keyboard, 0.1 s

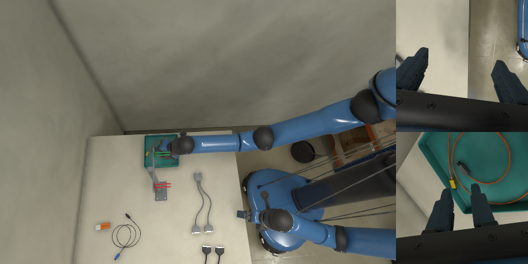R -118 1050 358, -56 82 14, 76 58 -30, 28. L 294 1040 70, -22 97 13, 97 23 -11, 94. Camera 1117, 6 91 41, 100 -6 0

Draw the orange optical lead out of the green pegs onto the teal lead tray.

R> d11 r13 w4 z13
